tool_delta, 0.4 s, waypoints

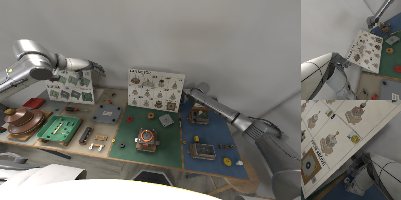R 269 648 555, -7 99 -8, -28 6 96, 27, tips 15 29 134, 26 72 136, 7 72 135, -11 43 72. L -318 343 453, -5 96 27, -77 14 -62, 104, tips 9 10 133, 25 -112 135, 7 -113 135, -11 -113 131. Base. Head 7 49. Camera 681, 0 75 66, 100 0 0

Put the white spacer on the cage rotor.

R499501515500500500499t499499500i500500500m500500500r500500500 L500499500500500500500t500500500m500500500 B500500500
